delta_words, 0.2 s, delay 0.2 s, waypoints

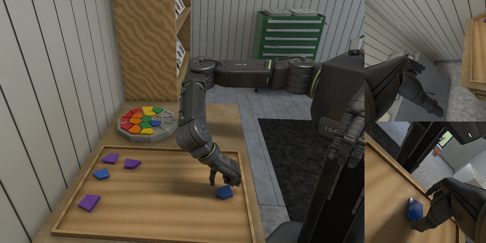R 120 537 549, 1 100 0, 100 -1 -5, 41, tips 12 3 105, 13 76 106, 6 36 62, -8 34 55, -18 33 50. L 274 246 341, 0 100 0, 77 0 64, 81, tips 13 10 103, 18 -89 104, 3 -90 105, -11 -90 102, -24 -88 86. Base. Camera 586, -1 51 86, 100 1 0

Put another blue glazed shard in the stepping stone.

R down 23 tipaway 0 close 7t500505500i500495500m500500500r500500500l500500500 L near 1 tipaway 0 B500500500
